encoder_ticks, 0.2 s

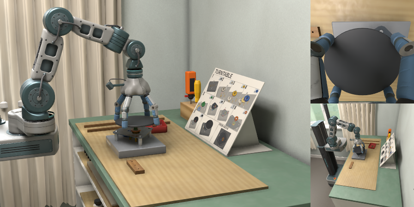R joints 78 -79 12 108 1 60 -45, 449 -163 131, 0 0 -100, 72 70 0, 152, tips 0 -85 158, 86 0 158, 0 86 158, -85 0 159. Torso joints 581. Base. Camera -41 -1891 578, 30 93 -21, 95 -32 -2
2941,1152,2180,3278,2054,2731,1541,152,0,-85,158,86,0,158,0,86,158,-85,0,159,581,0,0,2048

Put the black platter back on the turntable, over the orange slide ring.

2942,1148,2181,3289,2048,2722,1548,137,0,-71,161,65,0,162,0,65,162,-65,0,162,581,0,0,2048
